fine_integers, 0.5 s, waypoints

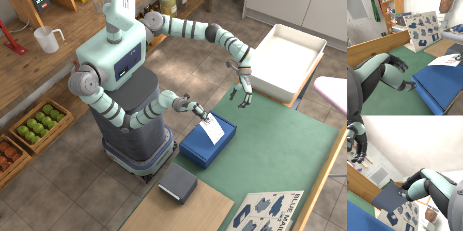R 595 -48 181, 91 -4 -42, 42 -5 91, 0, tips 13 34 103, 18 41 105, 4 43 103. L 653 101 175, -19 -59 -78, -96 26 3, 40, tips 13 -13 105, 18 -65 105, 3 -65 105. Base. Camera 946 -635 1175, -39 43 -82, 80 60 -6
59480,-4816,18051,15807,14567,9646,0,1303,3370,10306,1784,4064,10467,377,4321,10346,65250,10107,17548,15584,-20134,5047,3984,1278,-1300,10458,1792,-6543,10536,347,-6545,10515,0,0,0

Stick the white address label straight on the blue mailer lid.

58595,-4854,13946,16509,14199,10414,0,1864,4880,9611,1587,2826,9926,393,3908,10130,65189,9803,17481,15620,-20201,5039,3957,1287,-1369,10460,1790,-6604,10543,350,-6504,10511,9,-2,1
